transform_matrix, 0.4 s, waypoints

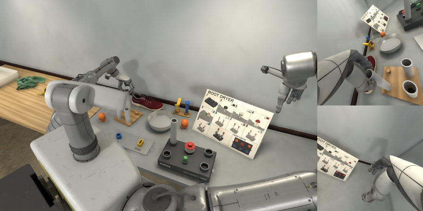R 721 -290 519, 0 0 -100, 100 -8 0, 69, tips 12 8 134, 26 93 135, 7 94 135, -11 43 71. L 666 649 192, 0 0 -100, -73 69 0, 35, tips 15 -26 134, 25 -77 135, 7 -78 135, -11 -44 71. Base. Camera -64 -377 993, 58 55 -60, 69 -73 -1
right matrix: 0.082 0.997 0.004 0.721 0.997 -0.082 -0.003 -0.290 -0.003 0.004 -1.000 0.519; gripper: 0.069; thumb: 0.012 0.008 0.134; index: 0.026 0.093 0.135; middle: 0.007 0.094 0.135; ring: -0.011 0.043 0.071
left matrix: -0.688 -0.726 0.003 0.666 -0.726 0.688 -0.004 0.649 0.001 -0.005 -1.000 0.192; gripper: 0.035; thumb: 0.015 -0.026 0.134; index: 0.025 -0.077 0.135; middle: 0.007 -0.078 0.135; ring: -0.011 -0.044 0.071
base: 0.000 0.000 0.000

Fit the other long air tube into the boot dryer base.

right matrix: 0.082 0.997 0.003 0.721 0.997 -0.082 -0.003 -0.290 -0.003 0.004 -1.000 0.519; gripper: 0.070; index: 0.026 0.094 0.135; middle: 0.007 0.093 0.135
left matrix: -0.688 -0.726 0.002 0.666 -0.726 0.688 -0.003 0.649 0.000 -0.004 -1.000 0.192; gripper: 0.028; thumb: 0.015 -0.030 0.135; index: 0.025 -0.070 0.136; middle: 0.007 -0.071 0.136
